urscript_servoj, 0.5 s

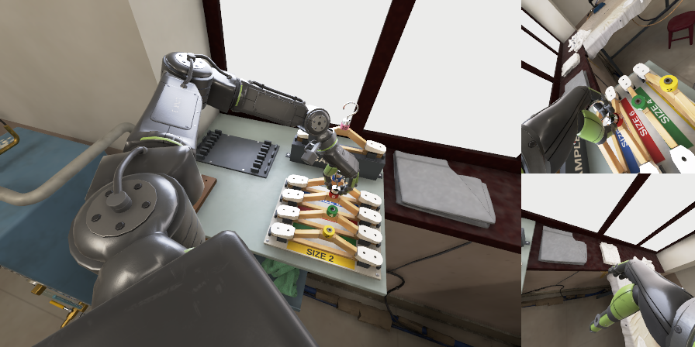R joints 94 27 -65 87 -120 96 -128, 578 -113 399, 0 0 -100, 100 0 0, 96, tips 15 -12 123, 21 106 124, 4 106 125, -13 107 122, -28 104 102. L joints 93 63 -115 95 115 -36 -42, 489 275 123, 0 0 -100, -55 84 0, 16, tips 15 -31 123, 24 -64 125, 6 -61 124, -10 -42 56, -22 -42 51. Torso joints 472. Base. Head 54 48. Camera 70 66 643, 39 54 -74, 81 -59 0
servoj([1.6399, 0.4756, -1.1325, 1.5259, -2.0875, 1.6789, -2.2342]) # right
rq_move(0) # right
set_thumb([0.015, -0.012, 0.123]) # right
set_index([0.021, 0.106, 0.124]) # right
set_middle([0.004, 0.106, 0.125]) # right
set_ring([-0.013, 0.107, 0.122]) # right
set_little([-0.028, 0.104, 0.102]) # right
servoj([1.6208, 1.0968, -2.0116, 1.6533, 2.0040, -0.6248, -0.7290]) # left
rq_move(212) # left
set_thumb([0.015, -0.031, 0.123]) # left
set_index([0.024, -0.064, 0.125]) # left
set_middle([0.006, -0.061, 0.124]) # left
set_ring([-0.010, -0.042, 0.056]) # left
set_little([-0.022, -0.042, 0.051]) # left
set_torso([0.472])
set_base([0.000, 0.000, 0.0000])
set_head([0.9438, 0.8335])

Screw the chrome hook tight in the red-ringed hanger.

servoj([1.6477, 0.4730, -1.1294, 1.5195, -2.0830, 1.6844, -2.2383]) # right
servoj([1.4885, 0.8475, -1.8142, 1.2076, 2.2960, -1.3067, -1.7327]) # left
rq_move(253) # left
set_thumb([0.017, -0.059, 0.112]) # left
set_index([0.022, -0.047, 0.119]) # left
set_middle([0.006, -0.049, 0.119]) # left
set_ring([-0.011, -0.042, 0.056]) # left
set_little([-0.021, -0.042, 0.051]) # left
set_torso([0.468])
set_base([0.000, 0.000, 0.0002])
